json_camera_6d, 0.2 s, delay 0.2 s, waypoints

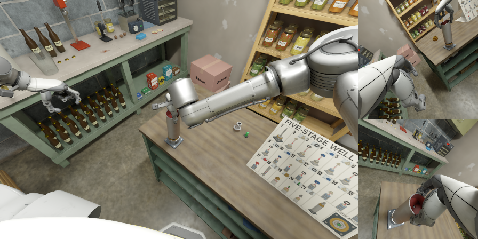R -29 -23 674, 0 65 76, -21 -74 63, 53, tips 12 11 134, 26 80 136, 7 81 135, -11 46 60. L -464 -54 640, 5 69 72, -73 52 -45, 37, tips 13 -14 128, 16 -88 129, 7 -47 80, -11 -43 71. Base. Camera 707, 0 -65 -76
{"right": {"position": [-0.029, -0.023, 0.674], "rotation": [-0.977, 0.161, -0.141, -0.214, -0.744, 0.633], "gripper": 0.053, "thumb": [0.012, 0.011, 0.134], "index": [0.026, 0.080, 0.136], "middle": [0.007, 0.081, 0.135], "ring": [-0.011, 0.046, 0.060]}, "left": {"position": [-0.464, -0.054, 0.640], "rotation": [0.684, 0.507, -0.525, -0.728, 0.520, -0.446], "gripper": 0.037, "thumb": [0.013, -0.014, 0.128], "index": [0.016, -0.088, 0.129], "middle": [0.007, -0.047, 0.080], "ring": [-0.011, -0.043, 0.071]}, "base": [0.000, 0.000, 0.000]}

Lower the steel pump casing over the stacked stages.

{"right": {"position": [-0.030, -0.017, 0.680], "rotation": [-0.974, 0.169, -0.150, -0.226, -0.737, 0.637], "gripper": 0.039, "thumb": [0.015, 0.049, 0.126], "index": [0.022, 0.060, 0.131], "middle": [0.007, 0.063, 0.129], "ring": [-0.011, 0.045, 0.062]}, "left": {"position": [-0.463, -0.053, 0.640], "rotation": [0.674, 0.514, -0.530, -0.737, 0.514, -0.439], "gripper": 0.037, "thumb": [0.013, -0.014, 0.128], "index": [0.016, -0.088, 0.129], "middle": [0.007, -0.047, 0.079], "ring": [-0.011, -0.044, 0.070]}, "base": [0.000, 0.000, 0.000]}
